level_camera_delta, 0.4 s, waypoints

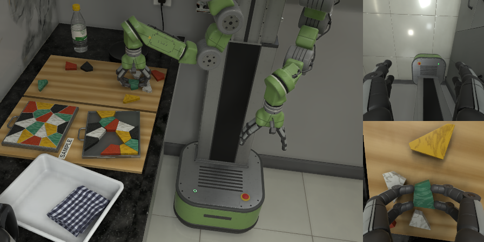R -129 959 1297, 0 100 0, -99 0 -13, 28, tips 19 -24 131, 18 21 131, -18 28 130, -18 -28 131. L 354 952 995, 0 100 0, -99 0 10, 126, tips 18 74 147, 18 -74 147, -18 -74 147, -18 74 147. Base. Camera 978, 4 66 75, 100 -7 0

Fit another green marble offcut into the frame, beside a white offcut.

R499491500500500500484t500503498i500494497m500495498r500506498 L500500500 B500500500
